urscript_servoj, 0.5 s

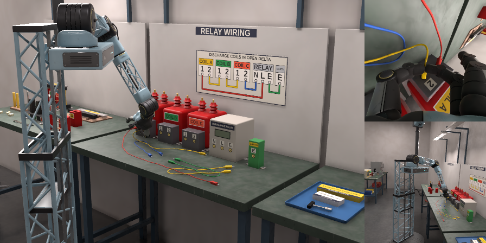R joints -90 93 -29 92 -35 -66 8, 247 695 58, -23 71 -67, -53 49 70, 0, tips 0 -13 158, 30 88 179, 0 9 160, -30 88 179. Torso joints 928. Base. Camera 459 -1898 763, 1 97 -24, 100 -1 0
servoj([-1.5640, 1.6187, -0.5140, 1.6137, -0.6037, -1.1556, 0.1465])
rq_move(255)
set_thumb([0.000, -0.013, 0.158])
set_index([0.030, 0.088, 0.179])
set_middle([0.000, 0.009, 0.160])
set_ring([-0.030, 0.088, 0.179])
set_torso([0.928])
set_base([0.000, 0.000, 0.0000])

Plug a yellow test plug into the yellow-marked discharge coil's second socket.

servoj([-1.5629, 1.6191, -0.5140, 1.6109, -0.6017, -1.1533, 0.1460])
rq_move(215)
set_thumb([0.000, -0.026, 0.159])
set_index([0.030, 0.120, 0.161])
set_middle([0.000, 0.023, 0.160])
set_ring([-0.030, 0.121, 0.161])
set_base([0.000, 0.000, 0.0002])
